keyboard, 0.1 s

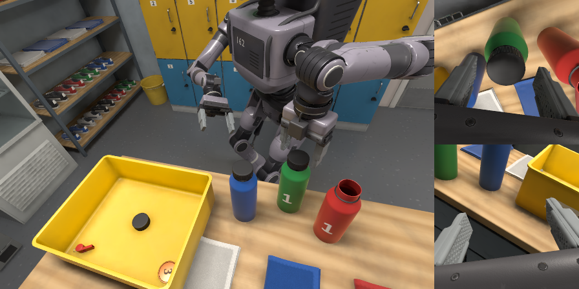R -53 511 592, 10 29 -95, -88 -42 -22, 94. L 153 411 365, -1 100 0, 68 0 -73, 72. Camera 645, -8 71 70, 99 11 0

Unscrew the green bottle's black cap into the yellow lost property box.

L> f6
